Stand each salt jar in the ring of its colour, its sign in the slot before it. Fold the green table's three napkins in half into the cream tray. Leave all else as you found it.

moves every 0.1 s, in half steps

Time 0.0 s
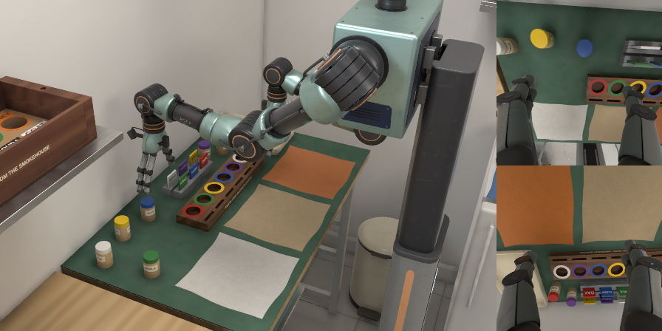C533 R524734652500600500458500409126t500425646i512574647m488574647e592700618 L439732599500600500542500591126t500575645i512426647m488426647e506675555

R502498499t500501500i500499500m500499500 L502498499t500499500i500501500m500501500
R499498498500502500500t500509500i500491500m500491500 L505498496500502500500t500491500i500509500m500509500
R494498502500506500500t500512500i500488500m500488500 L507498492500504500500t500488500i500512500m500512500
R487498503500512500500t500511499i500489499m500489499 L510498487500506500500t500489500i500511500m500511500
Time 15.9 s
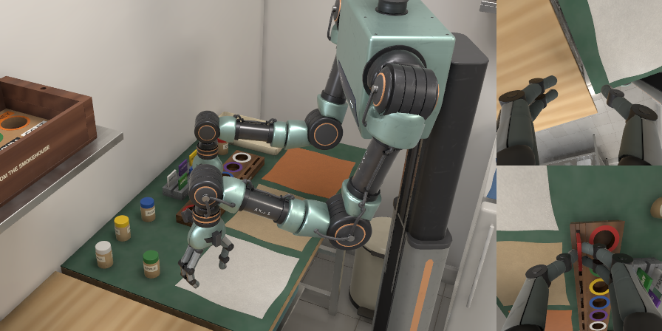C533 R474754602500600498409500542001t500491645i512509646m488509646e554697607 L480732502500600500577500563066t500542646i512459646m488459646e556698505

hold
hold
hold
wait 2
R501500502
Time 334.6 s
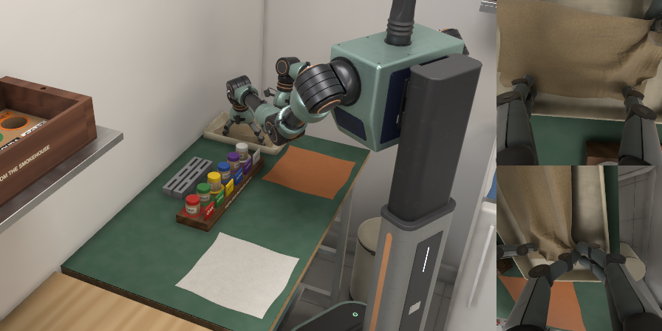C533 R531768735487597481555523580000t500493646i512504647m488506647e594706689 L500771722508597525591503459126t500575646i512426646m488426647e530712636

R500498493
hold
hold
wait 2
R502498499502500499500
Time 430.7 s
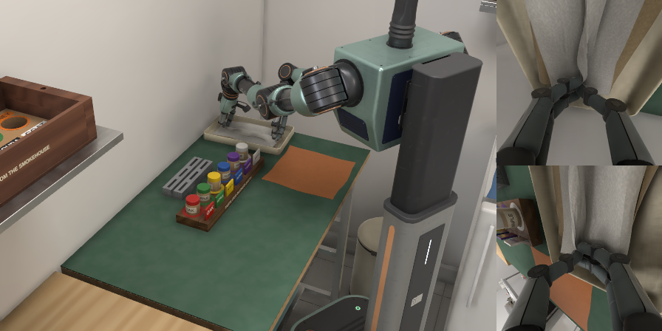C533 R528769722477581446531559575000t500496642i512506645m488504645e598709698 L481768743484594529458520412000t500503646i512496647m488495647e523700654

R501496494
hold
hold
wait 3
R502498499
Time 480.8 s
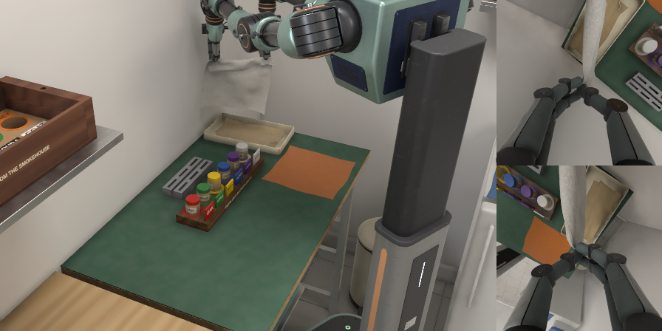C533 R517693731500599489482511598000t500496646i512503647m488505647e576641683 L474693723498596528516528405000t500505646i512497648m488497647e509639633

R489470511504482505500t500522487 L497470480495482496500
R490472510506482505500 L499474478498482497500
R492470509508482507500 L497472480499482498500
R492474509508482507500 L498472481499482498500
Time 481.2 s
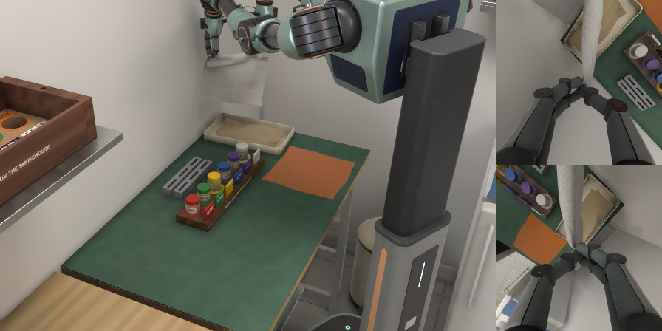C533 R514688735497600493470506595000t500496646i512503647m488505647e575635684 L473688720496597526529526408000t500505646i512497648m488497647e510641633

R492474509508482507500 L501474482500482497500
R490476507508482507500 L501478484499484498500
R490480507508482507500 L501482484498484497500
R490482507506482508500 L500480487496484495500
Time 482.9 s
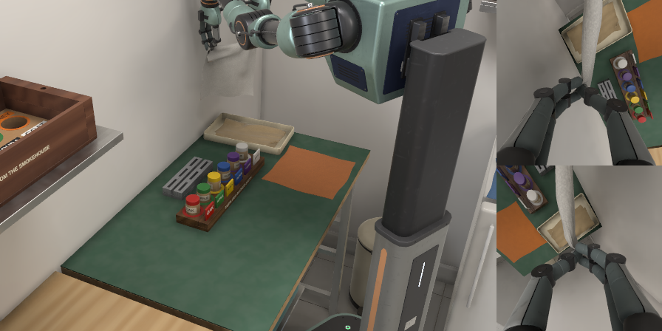C533 R507680741485599502442490580000t500496646i512502646m488505647e575630686 L472680714499598518558515420000t500505646i512497648m488497647e507637633

R507498492 L504498495
R508498491 L505498494
hold
L504498495
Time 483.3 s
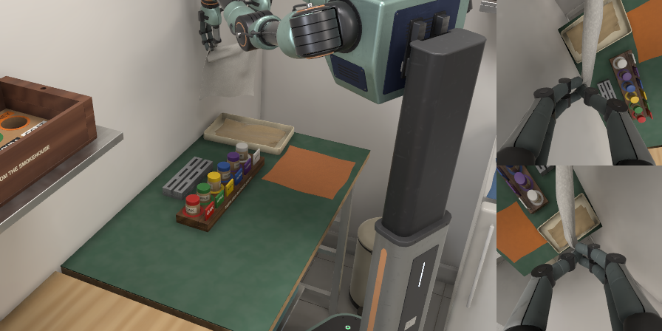C533 R507680740485599502442490580000t500496646i512502646m488505647e575632685 L472680714499598518558515420000t500505646i512497648m488497647e508638633

hold
hold
hold
hold
hold
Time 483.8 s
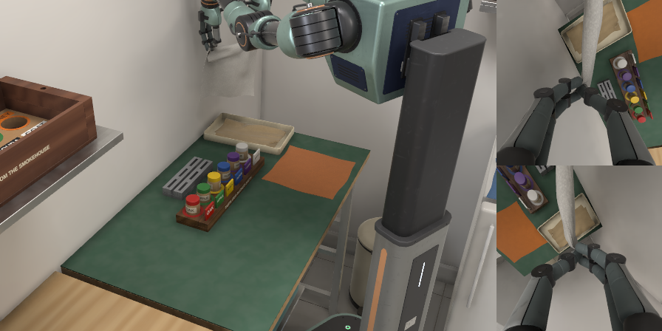C533 R507680740485599502442490580000t500496646i512502646m488505647e575632685 L472680714499598518558515420000t500505646i512497648m488497647e508638633

B496500503
B487499511
B475497522
B463495533
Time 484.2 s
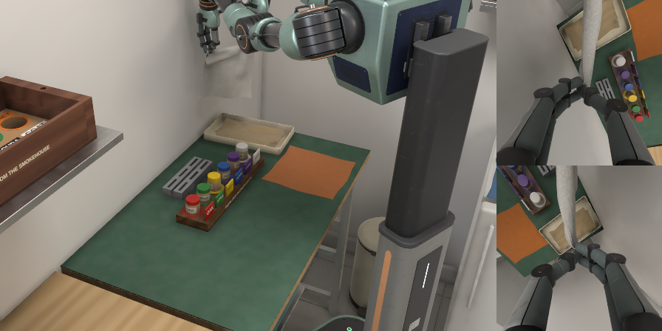C533 R506681738485599501440490579000t500496646i512502646m488505647e575632681 L471681711499599517559514421000t500505646i512497648m488497647e510638627

B452494542
B444493549
B437492556
B432490561
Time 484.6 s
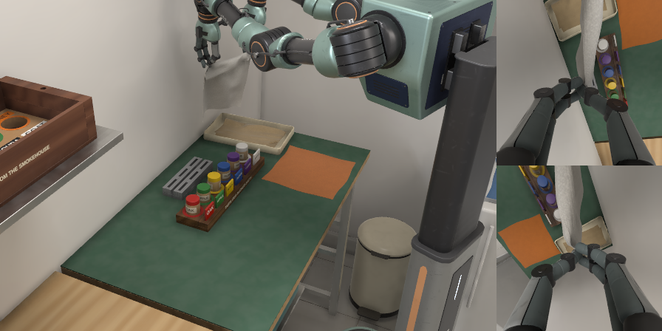C533 R502680705485599500429490570000t500496646i512502646m488505647e578633661 L471680673496598517570515430000t500505646i512497648m488497647e520639599

B431490562
B431489562
B435490559
B439491555
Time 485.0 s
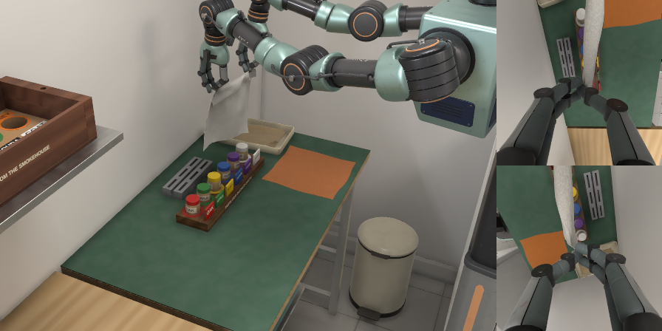C533 R503680667485599497418489556000t500496646i512502646m488505647e585632638 L479680630493598517581515444000t500505646i512497648m488497647e539638566

B444493550
B453494542
B465496532
R499502506500498500500 B476497523
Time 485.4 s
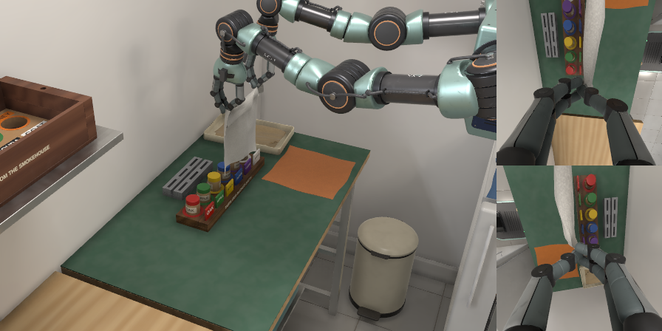C533 R508680642485599496412489547000t500497646i512502646m488505647e593631622 L488680603491598516587515453000t500505646i512497648m488498647e556637545

R499502506 B488499511
hold
hold
hold
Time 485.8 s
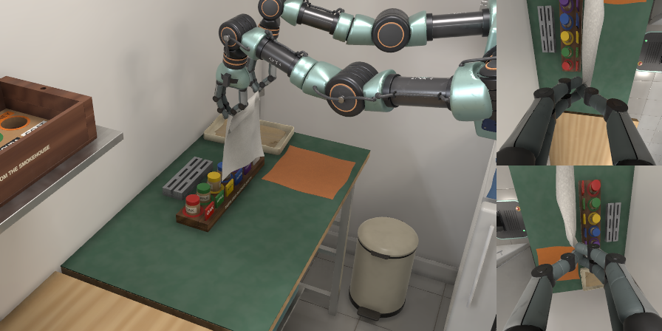C533 R509681637486599495411489543000t500497645i512502646m488505647e594631620 L489680597491598515588515456000t500505646i512497648m488498647e559637542

hold
hold
hold
hold
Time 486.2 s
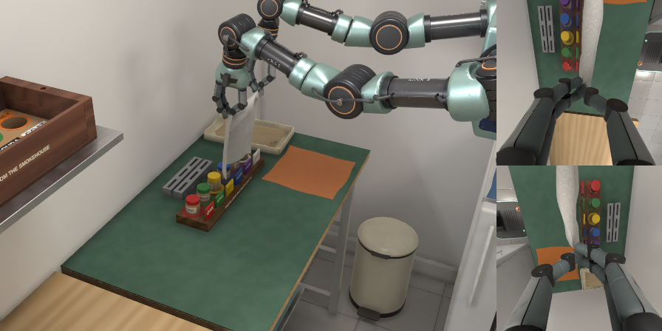C533 R509680637486599495411489543000t500497645i512502646m488505647e594633619 L490680597491598515588515456000t500505646i512497648m488498647e559638542

hold
hold
hold
hold
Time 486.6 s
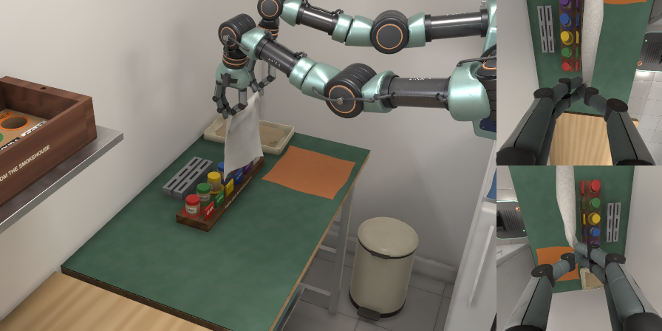C533 R509680637486599495411489543000t500497645i512502646m488505647e594632619 L490680597491598515588515456000t500505646i512497648m488498647e559638542

hold
hold
hold
hold
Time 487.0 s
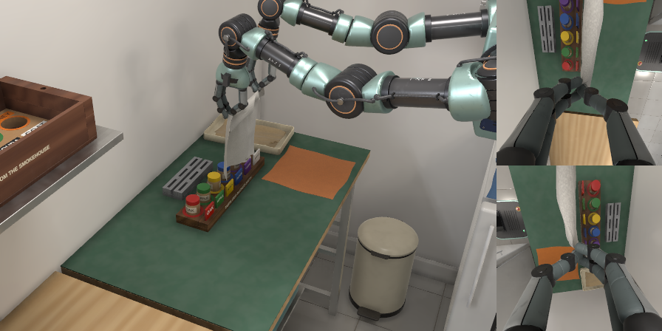C533 R509680637486599495411489543000t500497645i512502646m488505647e594632619 L490680597491598515588515456000t500505646i512497648m488498647e559638542

hold
hold
hold
hold
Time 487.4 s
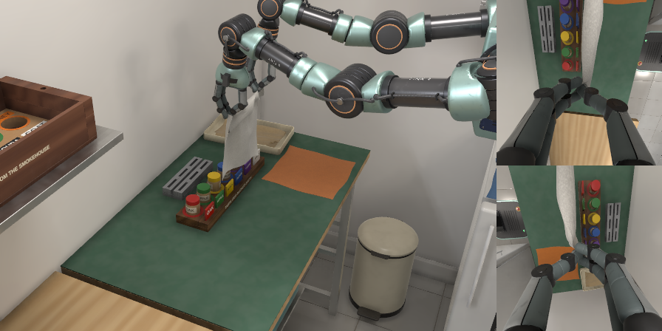C533 R509680637486599495411489543000t500497645i512502646m488505647e594632619 L490680597491598515588515456000t500505646i512497648m488498647e559638542

hold
hold
hold
hold
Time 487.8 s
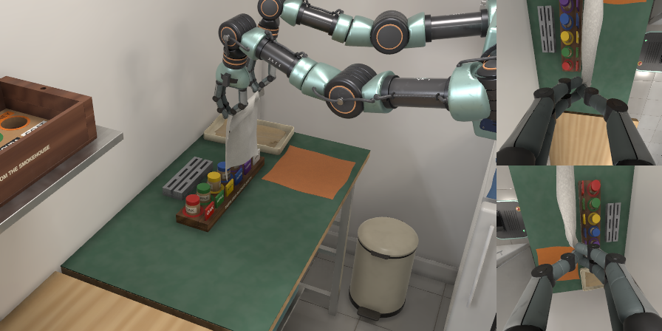C533 R509680637486599495411489543000t500497645i512502646m488505647e594632619 L490680597491598515588515456000t500505646i512497648m488498647e559638542

hold
hold
hold
hold
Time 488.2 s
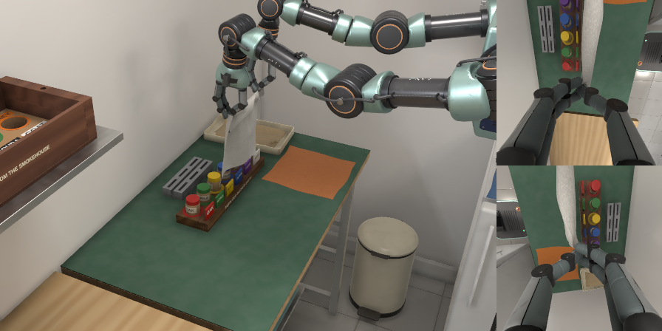C533 R509680637486599495411489543000t500497645i512502646m488505647e594632619 L490680597491598515588515456000t500505646i512497648m488498647e559638542

hold
hold
hold
hold
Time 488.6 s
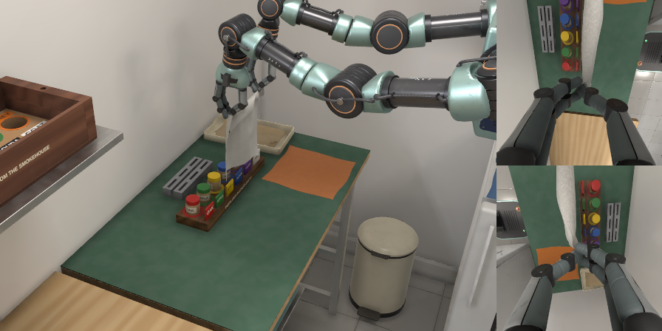C533 R509680637486599495411489543000t500497645i512502646m488505647e594632619 L490680597491598515588515456000t500505646i512497648m488498647e559638542

hold
hold
hold
hold
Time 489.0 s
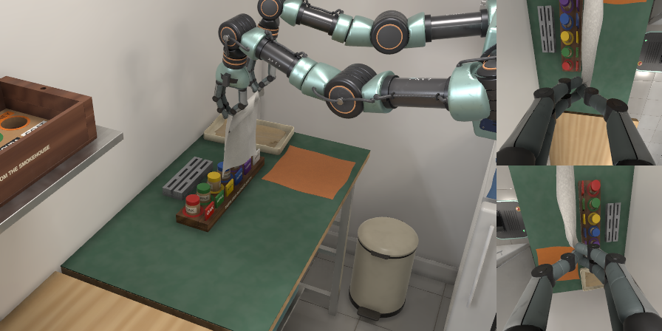C533 R509680637486599495411489543000t500497645i512502646m488505647e594632619 L490680597491598515588515456000t500505646i512497648m488498647e559638542

hold
hold
hold
hold
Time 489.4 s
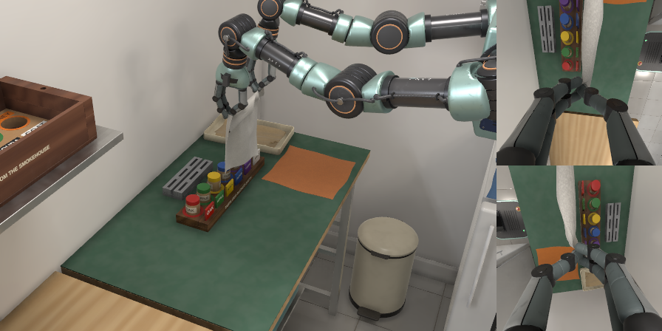C533 R509680637486599495411489543000t500497645i512502646m488505647e594632619 L490680597491598515588515456000t500505646i512497648m488498647e559638542

hold
hold
hold
hold
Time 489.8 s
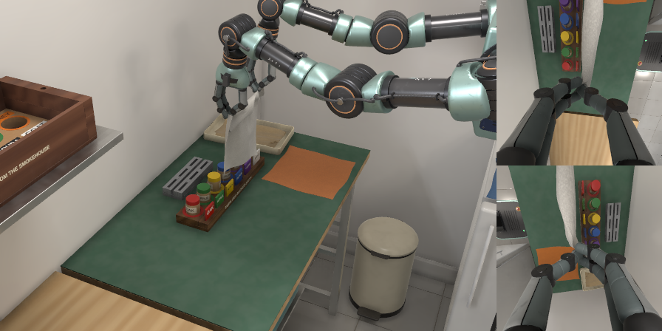C533 R509680637486599495411489543000t500497645i512502646m488505647e594632619 L490680597491598515588515456000t500505646i512497648m488498647e559638542

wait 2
R506502498 L506502498
R506512498e498504501 L506512498e497506500
R506526498e498520501 L505526496e496520501
R506540498e498534501 L503540498e494532499
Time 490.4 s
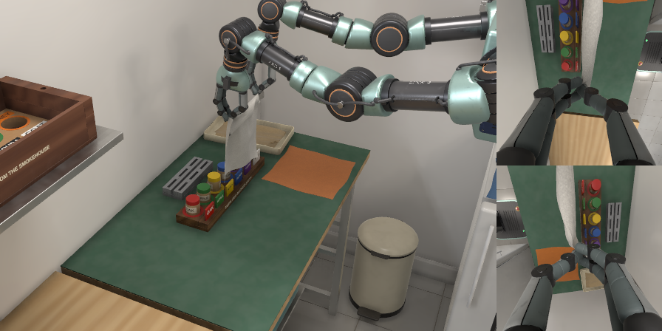C533 R509683637486599495411489543000t500497645i512502646m488505647e594635619 L490683597491598515588515456000t500505646i512497648m488498647e559641542

R506550498e498538501 L503550498e497538500
R506550498e500536503 L503550498e497536500
R506542498e500532503 L503544498e497532500
R506538498e497532502 L505540496e496532501
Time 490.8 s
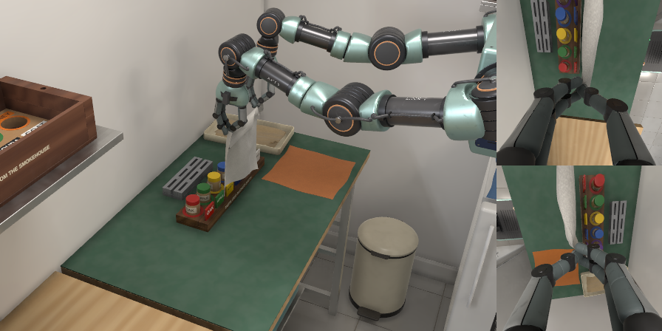C533 R509693637486599495411489543000t500497645i512502646m488505647e594644619 L490693597491598515588515456000t500505646i512497648m488498647e559650542

R506538498e497532502 L506538498e496534501
R506544498e497536502 L506544498e496538501
R506544498e498538501 L504544499e496538501
R506544498e500538503 L503544498e497538500
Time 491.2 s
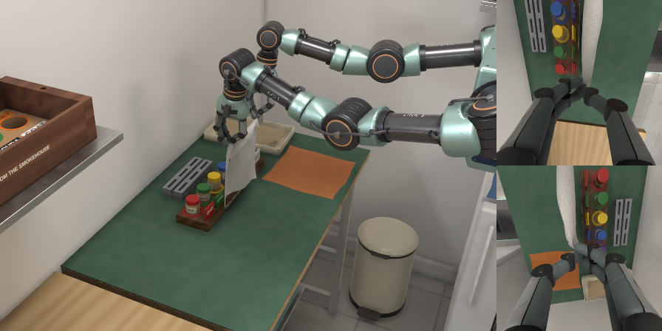C533 R509702637486599495411489543000t500497645i512502646m488505647e594653619 L490702597491598515588515456000t500505646i512497648m488498647e559659542

R506544498e500538503 L505542496e497536500
R506540498e500532503 L505540496e497534500
R506540498e498532501 L505540496e496532501
R506538498e497532502 L503538498e496532501
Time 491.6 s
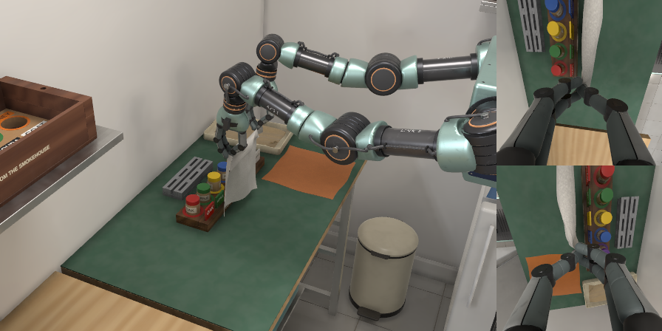C533 R509712637486599495411489543000t500497645i512502646m488505647e594663619 L490712597491598515588515456000t500505646i512497648m488498647e559668542

R506532498e497532502 L503532498e496532501
R506520498e497524502 L503520498e496524501
L504506499
hold
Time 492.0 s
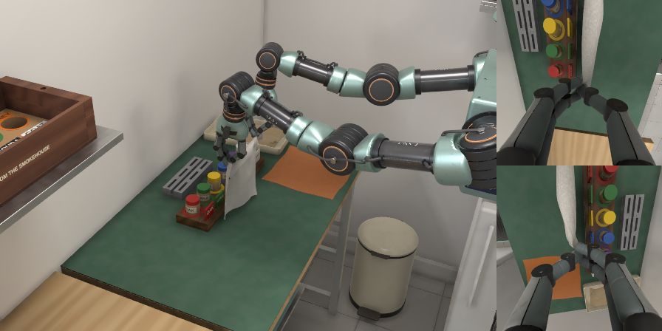C533 R509717637486599495411490543000t500497645i512502646m488505647e594669619 L490717597491598515588515456000t500505646i512497648m488498647e559675542

L506498498
hold
hold
hold
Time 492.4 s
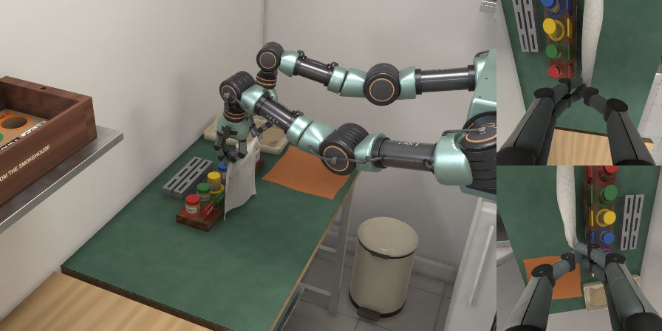C533 R509717637486599495411489543000t500497645i512502646m488505647e594669619 L490717597491598515588515456000t500505646i512497648m488498647e559674542

hold
hold
R509502498 L506500495
R512508496499500498500 L511506494499500498500
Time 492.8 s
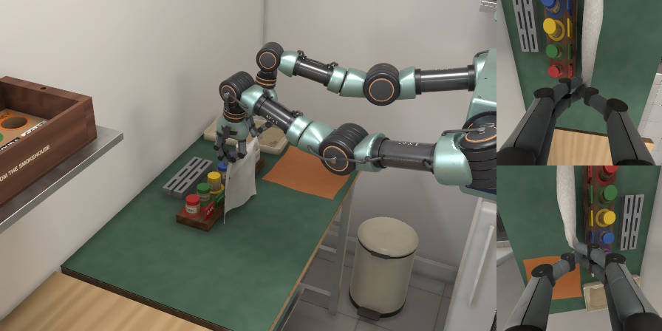C533 R509717637486599495411489543000t500497645i512502646m488505647e594669619 L490717597491598515588515456000t500505646i512497648m488498647e559675542

R515514493498500494500 L514514492499500496500
R517516492498500494500 L518518491499500496500
R520522490497500492500 L520524487498500494500
R525528486496500491500 L525526486498500494500
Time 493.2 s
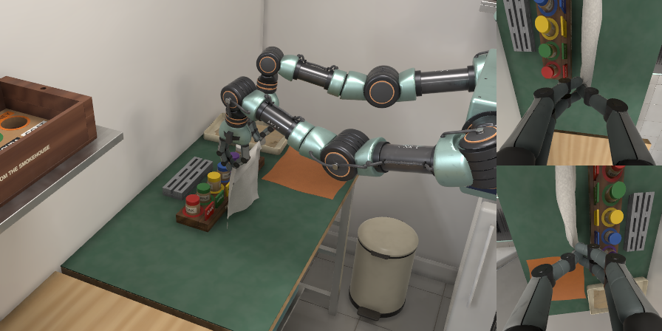C533 R511721636490599493410494544000t500497645i512502646m488505647e595671619 L493721596494599514589512456000t500505646i512497648m488498647e560678542

R525526486497500490500 L525528486498498494500
R527528487497500490500 L527528487497498492500
R526528488498500491500 L526526488497500492500
R526528488496500491500 L526528488497500492500
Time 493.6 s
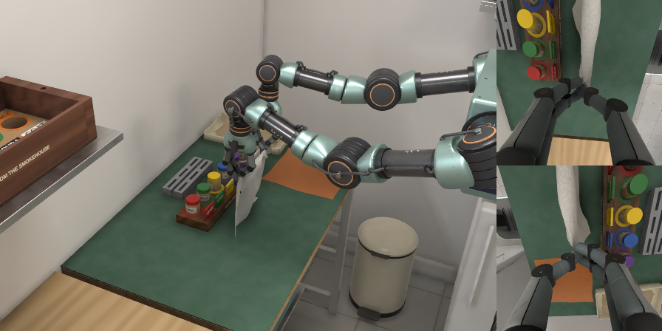C533 R515726634496600491410501544000t500497645i512502646m488505648e595673619 L497726593498599513590507456000t500505646i512497648m488498647e562684541

R527526487496500491500 L526528488498500494500
R529526488497500490500 L526526488498500494500
R529528488498500491500 L526526488498500491500
R527524489498498491500 L526526488498498491500
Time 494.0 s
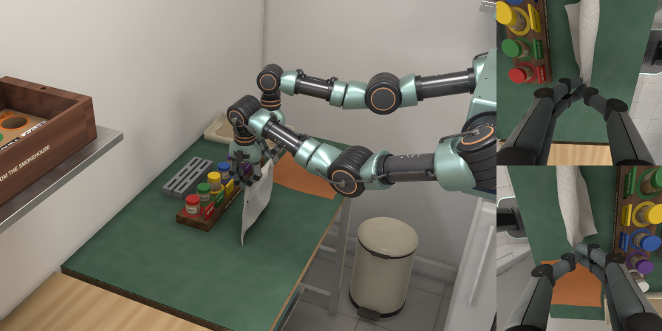C533 R520733631504599488411509544000t500497645i512502646m488505648e596676618 L502733591504599511590501456000t500505646i512497648m488498647e565689540

R529526488498498491500 L526526488498498491500
R529526485497500490500 L527526487497500492500
R529526485497500490500 L527524487497500492500
R530524487497500490500 L527526487498498491500
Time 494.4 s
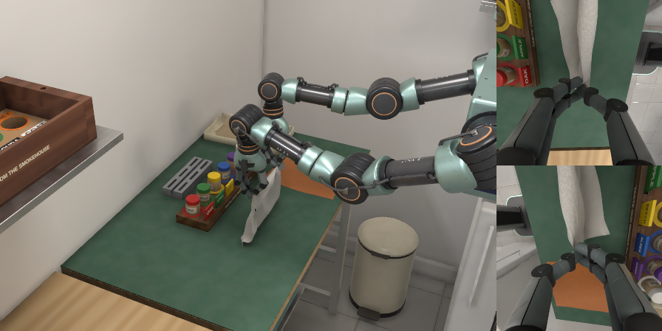C533 R525739629511599487411516544000t500497645i512502646m488505648e597679617 L507739588510599509590495456000t500504646i512497648m488497647e567693539

R530526487498498491500 L526526488498498491500
R530524487498498491500 L526526488498500491500
R530524487498500491500 L527524489497500490500
R530524490497500492500 L527524487496498491500
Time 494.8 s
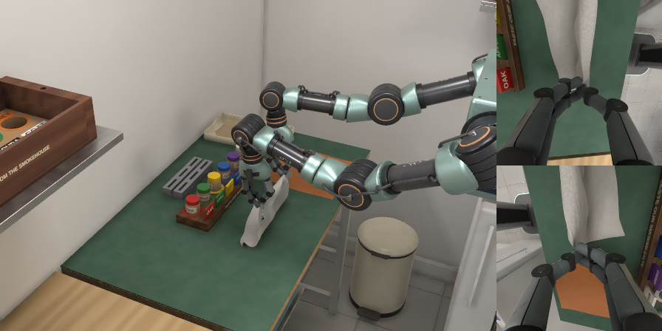C533 R530745626517597485412522543000t500497645i512503647m488505648e598683616 L512744586516598508590489457000t500504646i512497648m488497647e569696537

R530526490494500492500 L527526487494498489500
R530526490494500492500 L527528489491500489500
R530528487494500495500 L527528489491500489500
R530528487494500495500 L527526489491500489500
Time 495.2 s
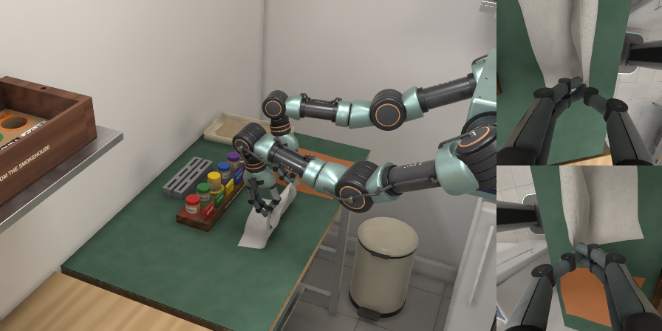C533 R536751624522596481414528542000t500497645i512503647m488505648e600687615 L517750584523597502589480458000t500504646i512497648m488497647e570697537

R530526487494500495500 L527526487493498488500
R529524488495502494500 L527524487493498488500
R530524487495502494500 L527524487493500488500
R529518488494500495500 L529520488493500490500
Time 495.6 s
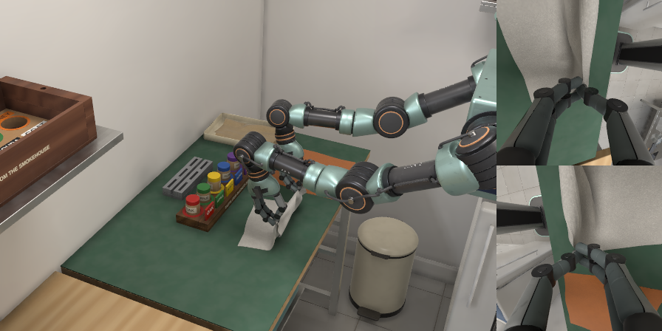C533 R541756621526594477415533541000t500497645i512503647m488505648e603692614 L523756581532595498587470460000t500504646i512497648m488497647e570697537

R533516487494500492500 L530518487493500488500
R533512487494500489500 L532514486492498486500
R535510483493500488500 L533510484492498486500
R535508483493498488500 L535508483493498485500
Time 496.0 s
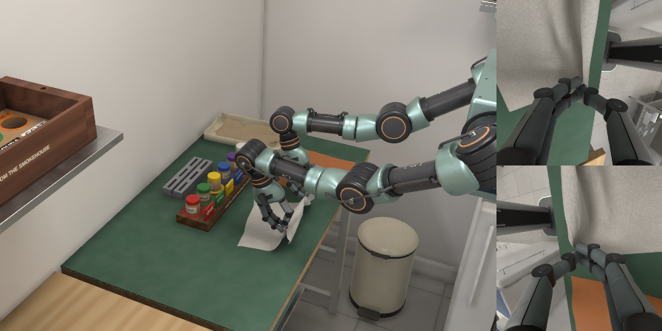C533 R546759619531591473417540540000t500497645i512503647m488505648e605695614 L528759579539592493584461462000t500504645i512496648m488497647e570698537

R536508485495498486500 L535508483492498483500
R535506486495500486500 L532506486492498483500
R524508489496500488500 L523508490493500485500
R517510492497500490500 L517510492496500488500
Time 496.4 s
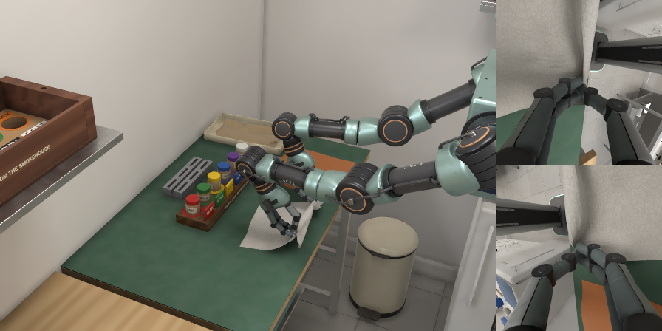C533 R553762616540586469422550537000t500498645i512503647m488505648e606697613 L535761576550586488579449466000t500504645i512496648m488497647e569697537

R509510496500500497500 L509510496500500497500
R506512498502500506500 L505512496503500508500
R504514499504500512500 L503514498504500512500
R503514500504500512500 L502514499506500511500
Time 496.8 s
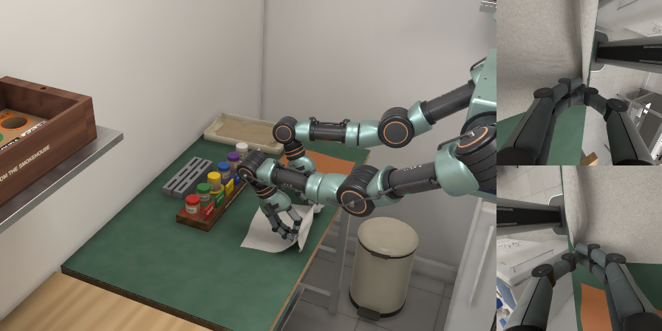C533 R554764616540587470421549538000t500498645i512503647m488505648e608699612 L535764575549586489579450465000t500504645i512496648m488497647e571700536

R497518502506500511500 L496518501507500512500
R490518503506500511500 L490518503505502514500
R486518505506500511500 L486518505504502512500
R488516507504500509500 L488516507504500509500
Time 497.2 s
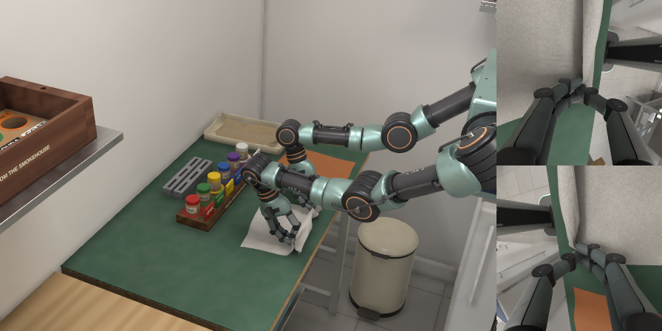C533 R552769616532591474418540540000t500498645i512503647m488505648e609701611 L533769576541591492583459463000t500504645i512496648m488497647e573702535

R489512506503500508500 L491512504503500508500
R492506503 L492506503504500505500
R498502501
hold
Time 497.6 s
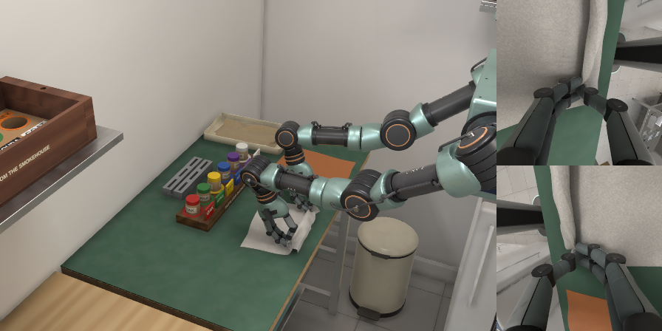C533 R550771618529592475416537540000t500498645i512503647m488505648e608700612 L531771578538592495585463462000t500504645i512496648m488497647e573702535

L503500498
hold
hold
hold
R500498500 L502498499
